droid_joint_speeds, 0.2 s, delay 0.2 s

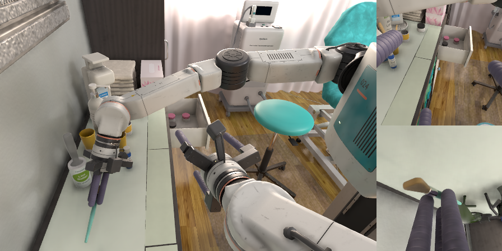R joints 85 2 79 39 104 61 74, 808 122 266, 16 56 -81, -86 -32 -39, 13. L joints 142 64 28 128 19 -23 103, 531 91 464, 29 -89 -34, -86 -40 32, 116. Torso joints 713. Camera 558 468 814, 1 -80 -60, -100 -6 6

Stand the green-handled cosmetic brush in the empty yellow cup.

[0.27, 0.02, -0.23, 0.14, -0.22, 0.26, -0.32, 0.93, 0.00, 0.00, 0.00, 0.00, 0.00, 0.00, 0.00, 0.00, 0.000]
